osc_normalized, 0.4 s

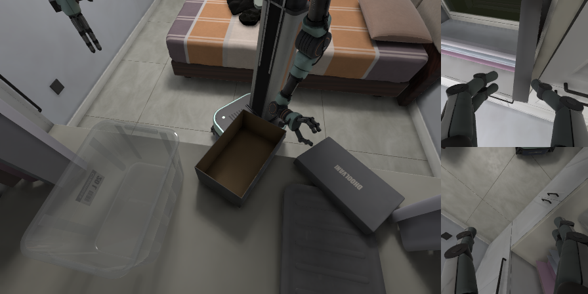R 657 -238 314, 0 0 -100, 0 100 0, 126, tips 0 -75 146, 12 74 147, -12 74 147. L 102 473 29, 14 96 23, 16 20 -97, 55, tips 0 37 145, 12 -36 147, -12 -36 147. Camera 659 648 731, -27 -44 -86, -82 57 -3

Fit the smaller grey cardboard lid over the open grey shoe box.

[-0.001, 0.000, 0.001, 0.000, 0.000, 0.000, -1.00, 0.000, 0.000, 0.000, 0.000, 0.000, 0.000, 0.000, 0.000, 0.000, 0.001, 0.001, -0.011, 0.000, 0.000, 0.000, 0.11, 0.000, 0.000, 0.000, 0.000, 0.000, 0.000, 0.000, 0.000, 0.000]
